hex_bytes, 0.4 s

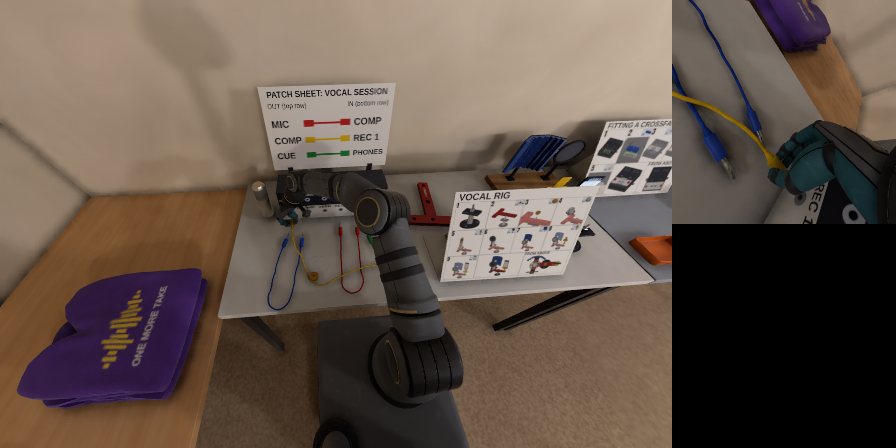R -162 653 513, 24 96 16, -96 26 -11, 10, tips 13 29 103, 17 52 104, 4 52 105. Base. Head -5 52. Camera 700, 0 79 61, 100 0 0

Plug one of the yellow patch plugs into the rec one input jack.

72E7F482C800800800FFF7F980C7F7800800800800800800800800800800800
